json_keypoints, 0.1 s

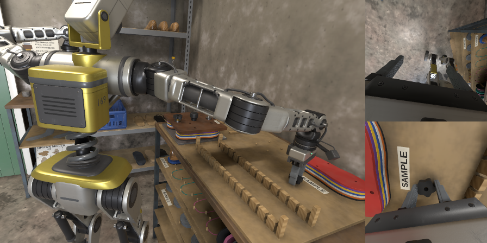R 63 -703 29, 0 -1 -100, -76 65 -1, 42. L 331 269 235, 0 0 -100, 0 -100 0, 110. Base. Camera -613 -384 439, 93 11 -35, 15 -99 7
{"right": {"points": [62.7, -702.4, 148.8, 86.4, -723.4, 28.9, 39.1, -683.4, 28.6]}, "left": {"points": [330.7, 269.5, 354.7, 330.8, 204.3, 234.9, 330.7, 334.3, 234.6]}, "base": [0.0, 0.0, 0.000]}

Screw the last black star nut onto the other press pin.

{"right": {"points": [63.5, -701.9, 159.8, 83.5, -719.4, 39.9, 43.6, -686.2, 39.6]}, "left": {"points": [330.5, 269.3, 355.0, 330.5, 204.1, 235.1, 330.5, 334.1, 234.9]}}
